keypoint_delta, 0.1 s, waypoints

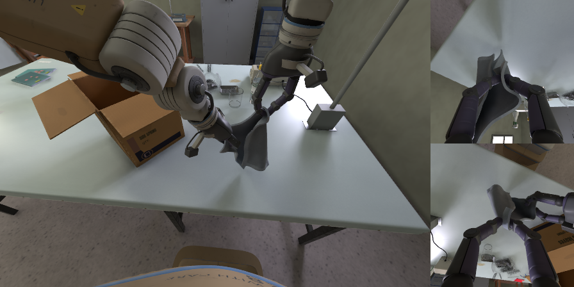R 126 224 308, -5 100 8, -98 -3 -22, 0, tips 0 -7 147, 0 10 148. L 39 329 293, 40 87 29, -76 14 64, 0, tips 0 9 145, 0 -8 145. Head 5 48. Camera 1293, 0 75 67, 100 0 0

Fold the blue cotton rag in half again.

R500504493503501499496501493t500516492i500477489 L493495501498504488496505486t500489495i500516493
